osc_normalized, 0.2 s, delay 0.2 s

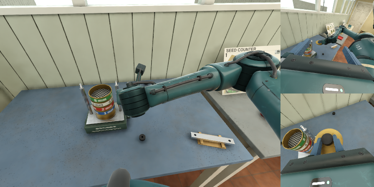R 489 -43 227, 81 -8 -59, -10 -100 0, 36. L 239 271 491, 50 -85 -16, -86 -50 -3, 110. Base. Head -8 40. Camera 114 -12 546, 76 -11 -64, -14 -99 0

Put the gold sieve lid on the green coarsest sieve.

[0.000, 0.268, 0.066, -0.003, 0.003, 0.045, 0.57, 0.000, 0.000, 0.000, 0.000, 0.000, 0.000, -1.00, 0.000, 0.000, 0.000, 0.000, 0.000]
